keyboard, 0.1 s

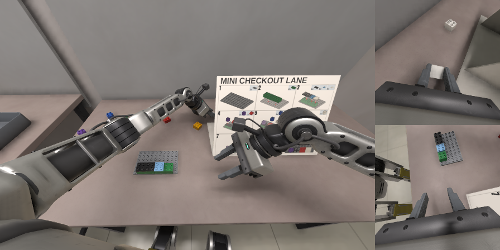R 98 351 172, -59 81 -2, -2 0 100, 48. L 130 435 511, 70 67 26, 35 0 -94, 31. Base. Camera 457, 0 72 70, 100 0 0

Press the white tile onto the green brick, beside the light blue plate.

L> a5 r9 s8 e1 x10
